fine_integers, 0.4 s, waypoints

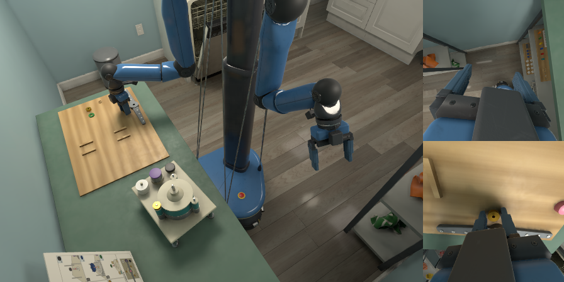R 262 -437 22, 0 0 -100, -24 -97 0, 34. L 254 497 237, 24 40 -88, 66 -73 -15, 94. Base. Camera 838 447 930, -52 -35 -78, -52 86 -4
26188,-43684,2182,-31165,3760,33,3372,25424,49693,23719,-26195,-9560,-5428,9400,0,0,0

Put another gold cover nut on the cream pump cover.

26278,-43645,2135,-31179,3759,9,1572,25415,49671,23779,-26194,-9559,-5426,9400,21,9,8
